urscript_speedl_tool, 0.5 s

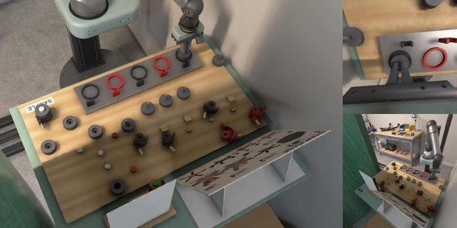R 137 1128 948, 0 100 0, -87 0 -49, 6. Camera 1988, 6 86 50, 100 -7 0

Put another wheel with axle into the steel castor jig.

speedl(in_tool([-0.001, 0.000, -0.020, 0.00, 0.00, 0.00]), a=5)
rq_move(203)
